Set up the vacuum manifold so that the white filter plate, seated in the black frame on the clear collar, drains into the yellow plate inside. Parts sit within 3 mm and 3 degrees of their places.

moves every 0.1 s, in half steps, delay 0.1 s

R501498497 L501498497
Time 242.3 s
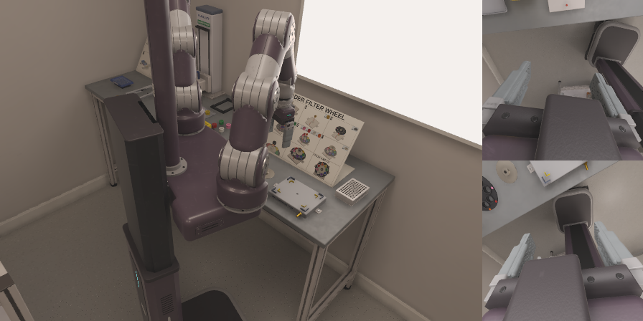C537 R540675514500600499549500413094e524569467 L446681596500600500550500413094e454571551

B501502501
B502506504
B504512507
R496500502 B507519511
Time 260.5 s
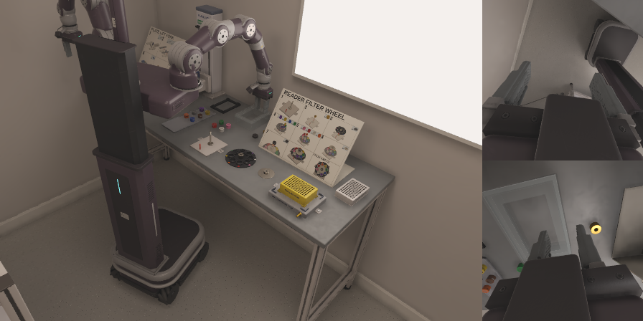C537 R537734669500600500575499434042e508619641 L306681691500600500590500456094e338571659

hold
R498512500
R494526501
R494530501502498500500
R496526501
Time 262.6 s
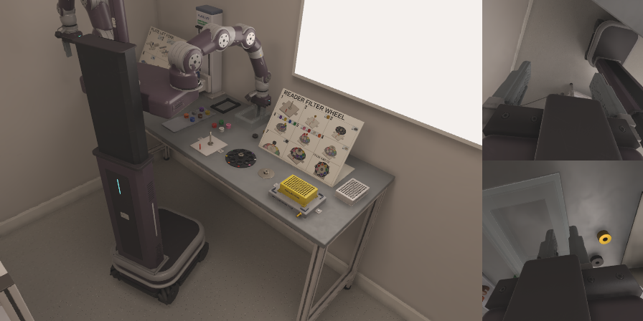C537 R535744670500600500575500434022e509629642 L306681691500600500590500456094e338571659

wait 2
R498480498
R497460493
R492436489
R483416481
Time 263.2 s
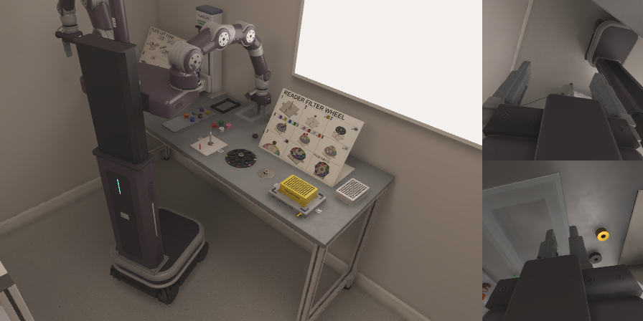C537 R535739669501600500575499434022e508621641 L307680692500600500590500456094e338571659

R478406476
R476408474
R471412469
R466418462
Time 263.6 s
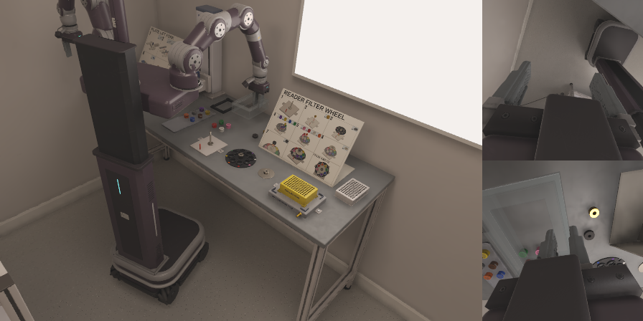C537 R531722665501600500575499434022e504605638 L306681691500600500590500456094e338571659

R455430450
R446442443
R441462436
R443478438
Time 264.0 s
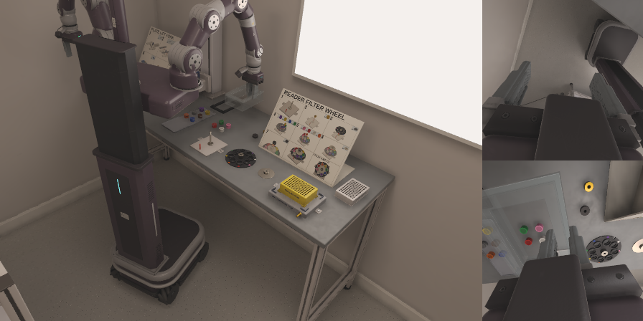C537 R521707655501600500575499434022e497588630 L306681691500600500590500456094e338571659

R453490450
R467496464
R483498479
hold
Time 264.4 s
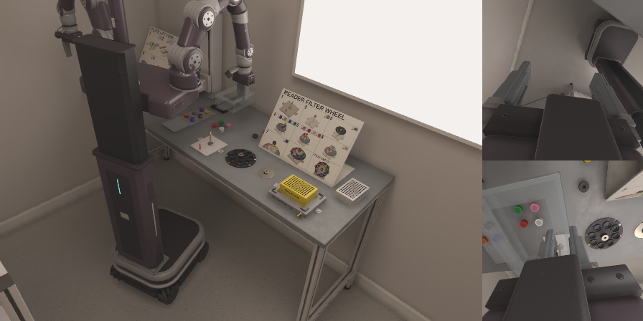C537 R511704644501600500575499434022e493582626 L306681691500600500590500456094e338571659

hold
hold
hold
R498496498502500502500 B500501493
